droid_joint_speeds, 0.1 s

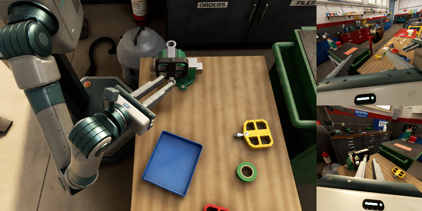R joints 13 41 40 134 -78 90 -9, 458 -338 249, 60 73 -31, 76 -65 -4, 22. L joints 67 30 -23 138 -116 83 37, 544 52 402, 62 -75 -25, -76 -65 4, 128. Torso joints 622. Camera 470 -716 821, -4 48 -88, 100 2 -4

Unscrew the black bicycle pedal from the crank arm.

[-0.51, -1.02, 0.22, 0.04, -0.02, -0.16, -0.95, 0.83, 0.00, 0.00, 0.00, 0.00, 0.00, 0.00, 0.00, 0.00, 0.000]
